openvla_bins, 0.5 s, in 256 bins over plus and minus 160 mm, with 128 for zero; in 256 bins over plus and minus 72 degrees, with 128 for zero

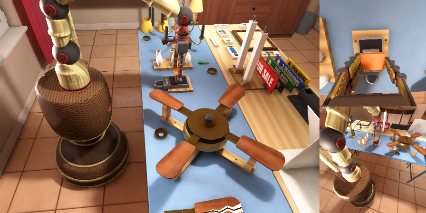R 98 -188 1137, -1 72 70, 11 69 -71, 56. Base. Camera 1530, 2 -71 -70

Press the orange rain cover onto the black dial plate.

129 130 134 128 128 128 90 128 128 128
